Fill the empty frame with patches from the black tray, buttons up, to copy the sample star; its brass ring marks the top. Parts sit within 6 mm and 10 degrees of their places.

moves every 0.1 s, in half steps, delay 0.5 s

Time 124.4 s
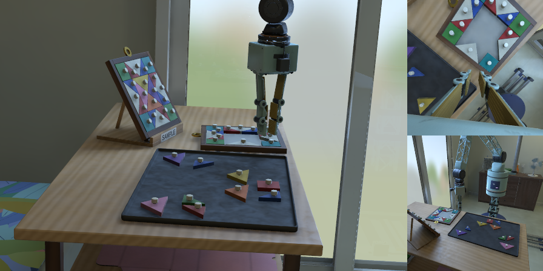C515 R552615716500600502585499553025e599423700

R496500394498490500500
R496500394496490498500
R498500392496490498500
R498502394496490498500
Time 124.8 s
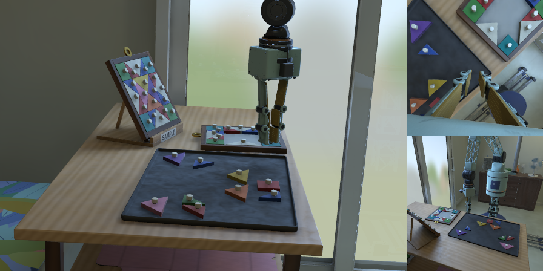C515 R551615693500600501581499558025e596422684

R498500394498492500500
R496500394498492500500
R496500392496490500500
R496500394496490500500
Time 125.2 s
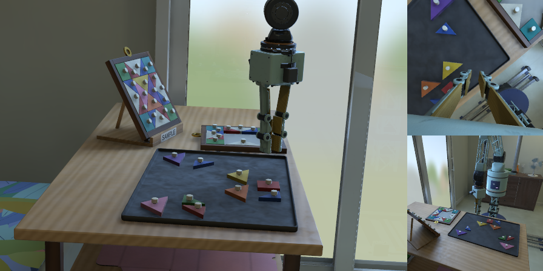C515 R550615670500600501577499564025e594421666

R497504402498492500500
R498506412498492500500
R498508430496494500500
R498510448496496500500
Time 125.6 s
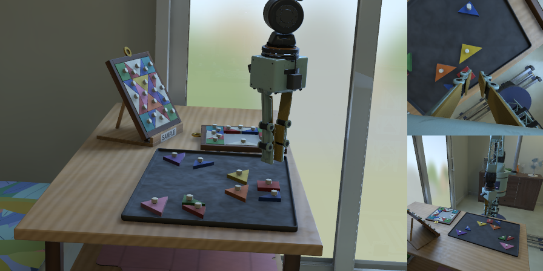C515 R549615647500600501572499569025e594421649

R498510466496496500500
R500508480
R501504492
R500502498
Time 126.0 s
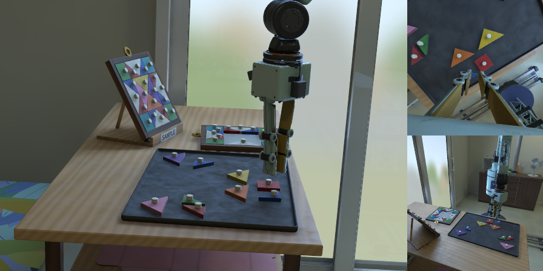C515 R549616628500600501568499573025e594423634

hold
hold
R500514500
R500530500
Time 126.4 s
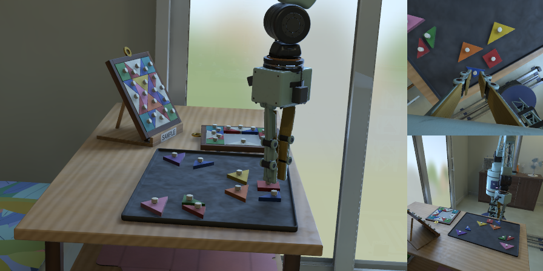C515 R549618622500600500567500574025e594425631

R500538500
R498532500500500500500
R500522500
R500514500
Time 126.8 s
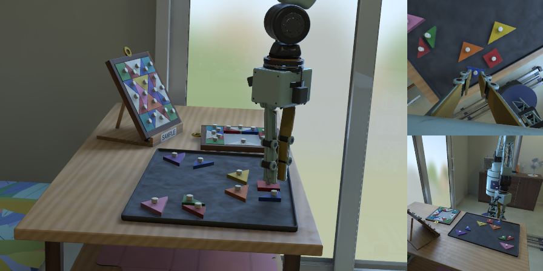C515 R549619623500600500567500574025e593425631

R500504500
R500500500
R500502500500500500485
R500500500
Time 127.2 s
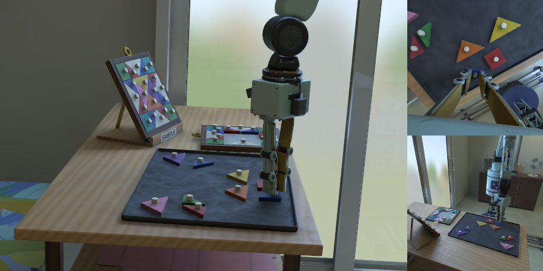C515 R549626623500600500567500574025e590431631

hold
hold
hold
hold
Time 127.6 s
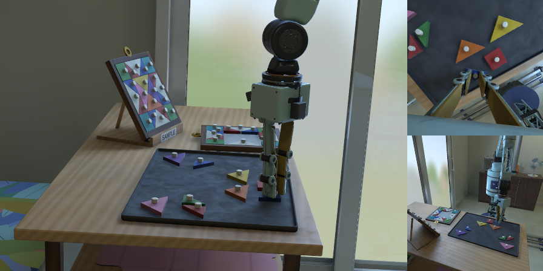C515 R549627623500600500567500574025e590432631

R500500500500500500495
hold
hold
R500478500
R500456504
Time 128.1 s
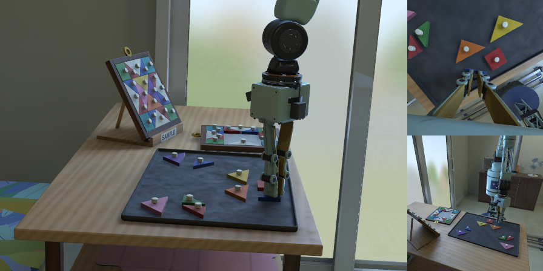C515 R549627623500600500567500574014e590432631

R502448516500506500500
R502458534500512498500
R503470560500522498500
R503480582500528498500
R501492599500534500500
R502498606502538500500
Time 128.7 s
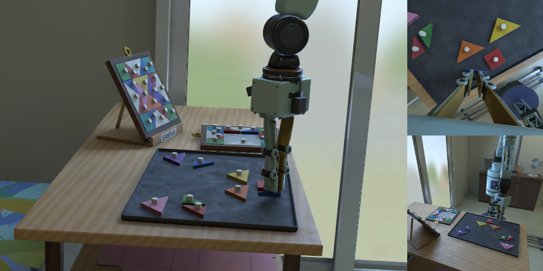C515 R549620623499600500567501574014e593425632

R503500610502540500500
R505500610502538500500
R505500612502538498500
R503500610504540500500
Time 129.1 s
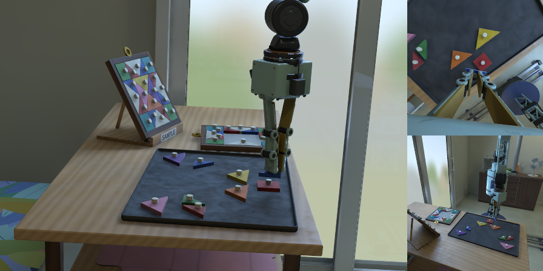C515 R549615637500600499579501561014e594421645

R503502610504540500500
R505502610504538500500
R505500612502538500500
R503500610502540500500
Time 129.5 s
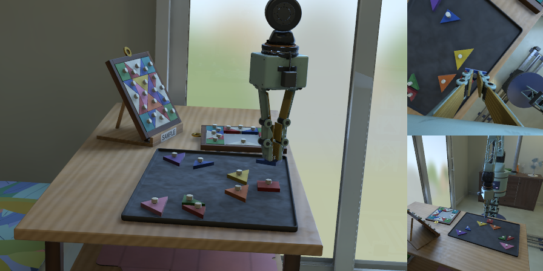C515 R550615661500600498593501535014e594420664

R503500610504540500500
R503500610504538500500
R503500610504538500500
R503500610504538500500
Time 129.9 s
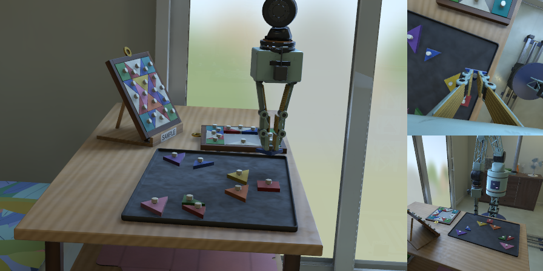C515 R551615685500600499600500507014e596421681

R503500610502540500500
R502500608502540502500
R503504600504536502500
R502510590504530500500
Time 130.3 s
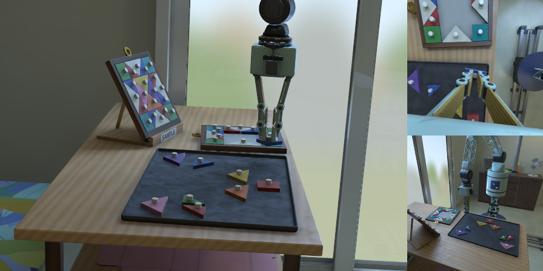C515 R551615709500600499597500477014e598423698

R502512572504524500500
R500514554504520500500
R500514534504514502500
R500512520
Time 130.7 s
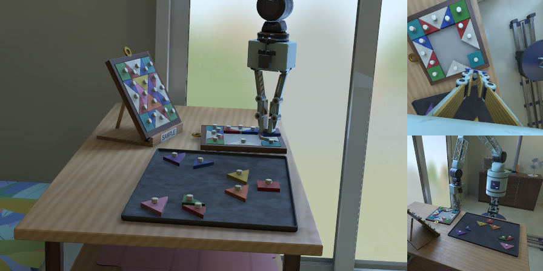C515 R552615732500600498586499449014e602426714

R501508510502502500500
hold
hold
hold
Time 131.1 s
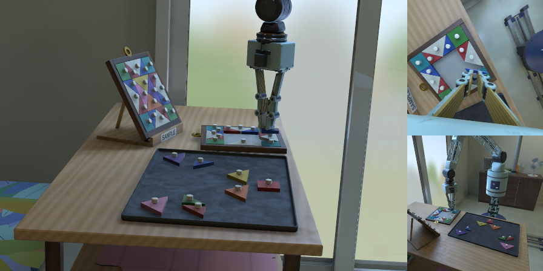C515 R552617747500600499576499435014e603430722

R498510498
R500522498
R500528498
R500524500500500502500
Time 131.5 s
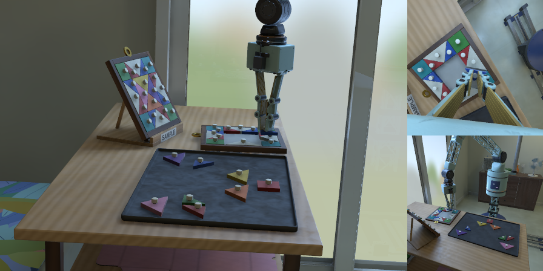C515 R553619749500600500575500433014e603431723

R504518500
R508512497
R506504497
R502502500500500500511
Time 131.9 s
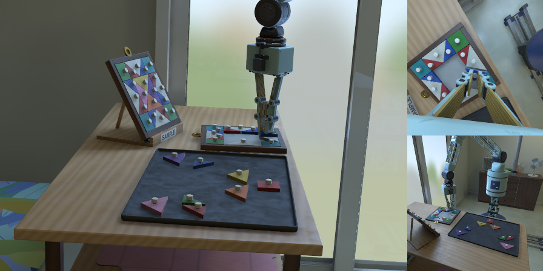C515 R552622748501600500575499434014e602434723

R500502500
hold
hold
hold
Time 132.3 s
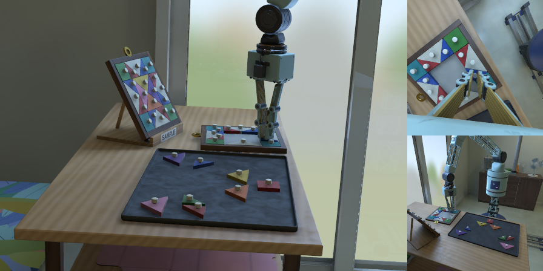C515 R553625748500600500575500433014e601435724

hold
R500480500
R500462498
R496456484500498500500
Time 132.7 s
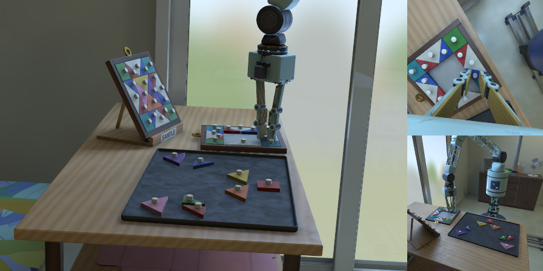C515 R553626748500600500575500434025e601436724

R490466467500496500500
R481474444500492498500
R477482424500488498500
R469494409500486498500
R466498399500484500500
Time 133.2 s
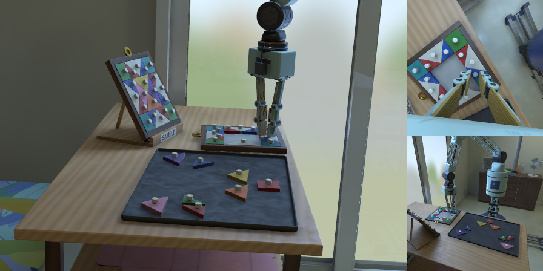C515 R554620748499600500575500434025e603430722

R466498397498484500500
R466500395498484500500
R466500397498486500500
R468500395498486500500
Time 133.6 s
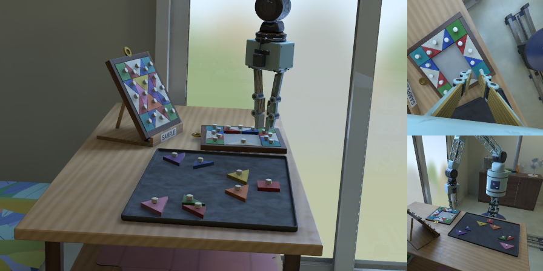C515 R549616734500600500579500439025e600427710

R468500397498484500500
R468500395498484500500
R468500395496486500500
R466500397496486500500
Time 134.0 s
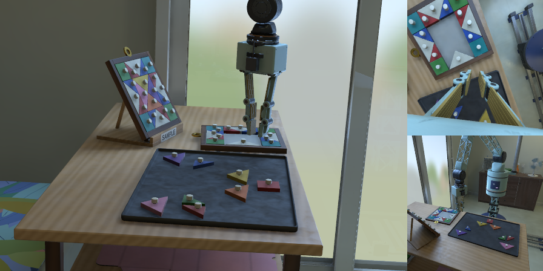C515 R542615712500600501586500449025e595427694

R466500397498484502500
R468502395498484502500
R468500395496484500500
R466500397496484500500
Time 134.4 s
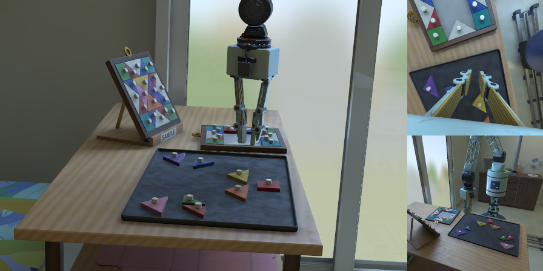C515 R535615689501600501591500459025e591428678

R466502397498486500500
R468500395498486502500
R466500395498484502500
R468500397496484502500
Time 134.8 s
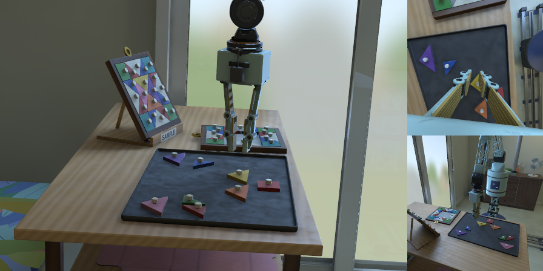C515 R528615667500600501595500470025e588430662

R466500397496484500500
R466502397498484500500
R466500395498484502500
R468502397498486502500
